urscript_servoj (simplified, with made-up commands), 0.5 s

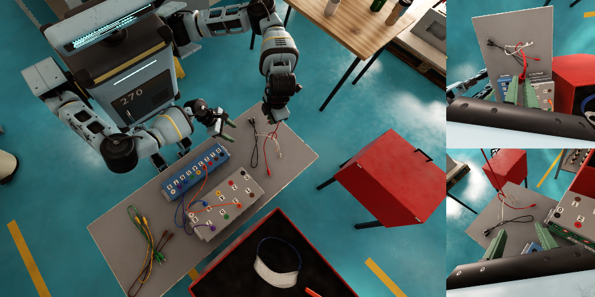R joints 103 -4 -104 98 47 -58 77, 420 196 248, 53 47 -71, 68 -73 3, 59. L joints 126 43 -111 85 -74 90 -72, 510 305 366, 3 5 -100, 94 -35 1, 11. Torso joints 513. Base. Camera 734 -132 1149, -29 26 -92, 63 77 2
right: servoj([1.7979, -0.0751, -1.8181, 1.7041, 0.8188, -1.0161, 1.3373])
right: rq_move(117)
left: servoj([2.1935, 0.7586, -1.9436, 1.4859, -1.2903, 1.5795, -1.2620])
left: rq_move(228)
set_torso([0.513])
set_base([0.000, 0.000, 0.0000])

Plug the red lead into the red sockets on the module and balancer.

right: servoj([1.7966, -0.0741, -1.8185, 1.7064, 0.8164, -1.0170, 1.3403])
left: servoj([2.3593, 0.7964, -1.9141, 1.7250, -1.4356, 1.6289, -1.5810])
left: rq_move(255)
set_base([0.000, 0.000, 0.0001])
